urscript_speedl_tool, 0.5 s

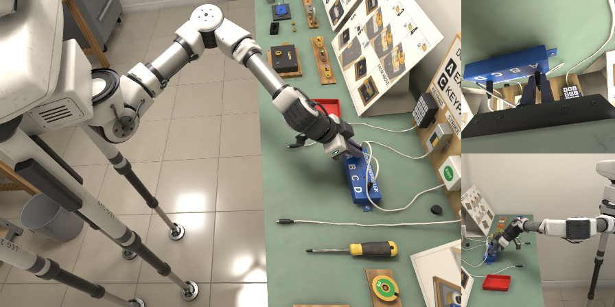R 258 679 487, 71 70 -2, 3 0 100, 10. Base. Camera 737, -11 79 60, 99 14 0

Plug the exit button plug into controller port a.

speedl(in_tool([-0.001, 0.000, -0.001, 0.00, -0.01, 0.00]), a=5)
rq_move(255)
set_base([0.000, 0.000, 0.000])
